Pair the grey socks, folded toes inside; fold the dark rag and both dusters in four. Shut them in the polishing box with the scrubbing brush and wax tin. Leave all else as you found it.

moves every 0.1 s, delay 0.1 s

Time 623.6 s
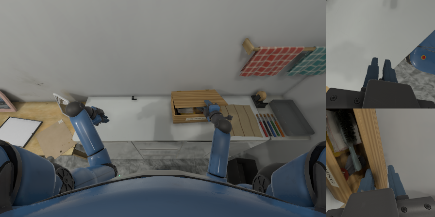C558 R571663360495546589498411546030e554650233 L414674337518595526555512418013e440649259 E500558

R500515493
R500515493502500500500
R500515494
R501515494501500500500
R500515493
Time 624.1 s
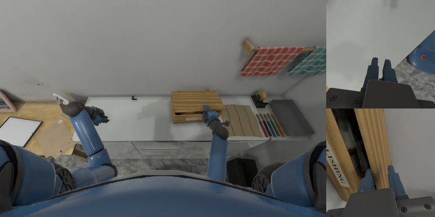C558 R570671357495543590498410543030e552649227 L414674337518595526555512418013e440649258 E500558

R500512494
R500508496
hold
R500501500
R500500500
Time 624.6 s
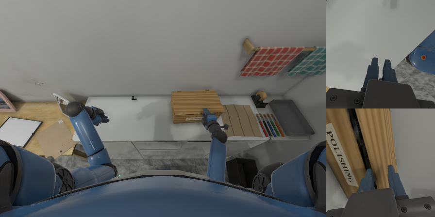C558 R571676355495542590498409542030e551649225 L414674337518595526555512418013e440649259 E500558

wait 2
R500500500
R500501499
R500502499
R500503499
R500503499
R501504499
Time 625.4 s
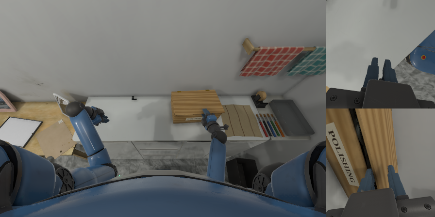C558 R571677355495542590498409542030e551649225 L414674337518595526555512418013e440649259 E500558

R501504499
R500503499
R500503499
R500503499
R500503499
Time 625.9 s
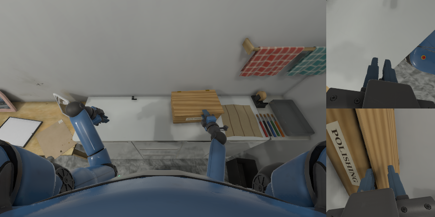C558 R571680354495542590498409542030e551649225 L414674337518595526555512418013e440649259 E500558

R500504500
R500504500
R500503500
R500503500
R500503500
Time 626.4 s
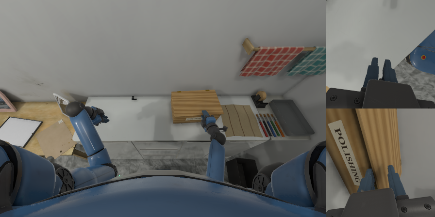C558 R571682354495543590498409542030e551649225 L414674337518595526555512418013e440649259 E500558

R500503500
R500503500
R500504499
R500504499
R500504500
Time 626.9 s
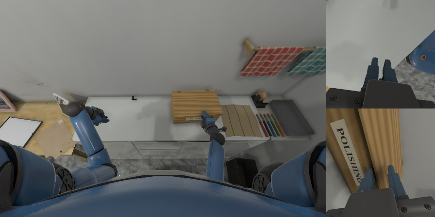C558 R571684354495542590498409542030e551649225 L414674337518595526555512418013e440649259 E500558

hold
hold
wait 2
R500499495
R500497491
R501494486
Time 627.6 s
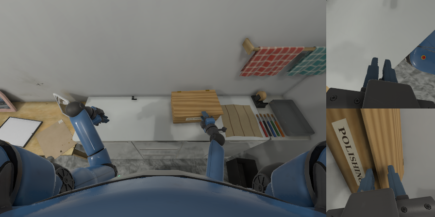C558 R571684353495542590498409542030e550649224 L414674337518595526555512418013e440649258 E500558

R501491484
R501492485497501500500
R503493489493502499500
R504493491490503499500
R506493493490503500500
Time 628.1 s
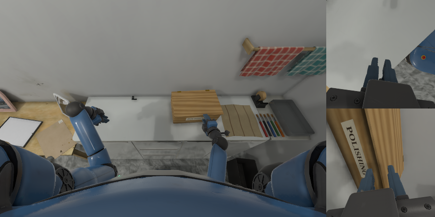C558 R572681346496547588498412547030e548647219 L414674337518595526555512418013e440649259 E500558

R507492493490503500500
R507491493489502500500
R507491493489502501500
R507492494490503501500
R505495497
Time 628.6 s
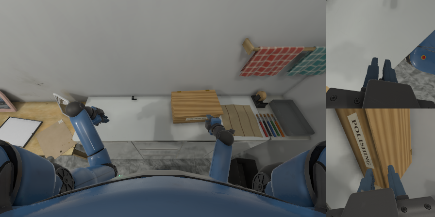C558 R575676342500564577501423564030e548648222 L414674337518595526555512418013e440649259 E500558

R502498499
hold
hold
R503495497495501502540 L500500500500500500540
R508491495490502503540 L500500500500500500540
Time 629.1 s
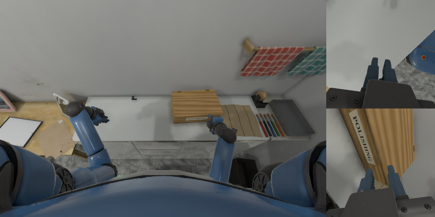C558 R577675341501567574502426567030e549648223 L414674337518595526555512418013e440649259 E500558

R511489495489503503540 L500500500500500500540
R511490495489503503540 L500499500500500500540
R511490495490502502529 L500499500500500500540
R511492495490503502500 L500500500500500500540
R511493494490504503500 L500500500500500500534
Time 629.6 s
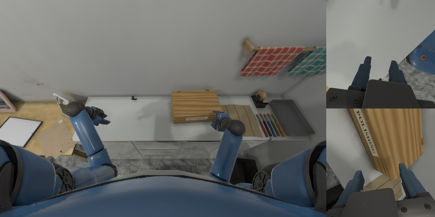C558 R582670338500580560509440580080e552650234 L414674337518595526555512418045e440649258 E500558

R511493495491504503500
R512494496491505503500
R511496496491505502500
R508497496492504502500
R505499498495502502500
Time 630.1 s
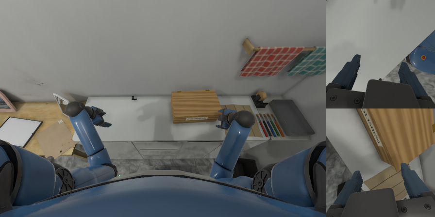C558 R588666335501589545519456588080e557651245 L414674337518595526555512418079e440649259 E500558

R503500499498501501500
hold
hold
R500499500
hold
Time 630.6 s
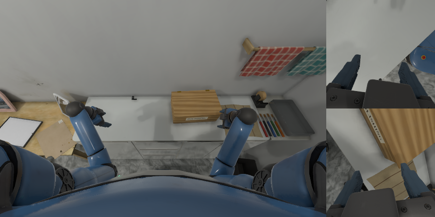C558 R589666335500591540522461589080e558651248 L414674337518595526555512418079e440649259 E500558

hold
hold
hold
hold
hold
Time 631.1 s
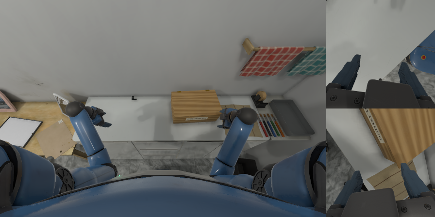C558 R589666335500591541522460589080e558651248 L414674337518595526555512418079e440649259 E500558

done
